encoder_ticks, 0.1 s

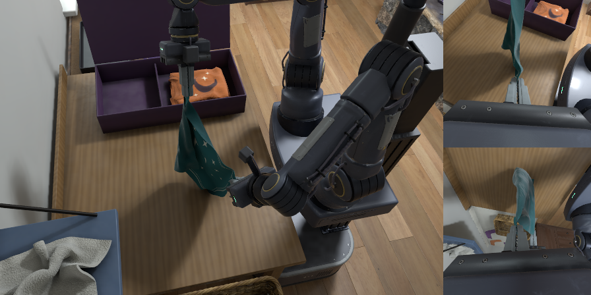R joints -61 27 -57 74 32 86 82, 461 -33 385, 6 50 -87, -96 -19 -18, 2. L joints -80 29 -108 117 51 76 -117, 377 168 250, 23 -60 -77, -94 -35 -1, 2. Torso joints 462. Base. Camera 530 591 1040, -15 -55 -82, -98 21 3
1360,2355,1402,2885,2408,3025,2983,2,1142,2374,819,3383,2633,2910,716,2,462,0,0,2048

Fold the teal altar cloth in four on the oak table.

1355,2326,1398,2944,2432,3000,2986,0,1146,2401,809,3296,2542,2980,745,0,461,0,0,2048
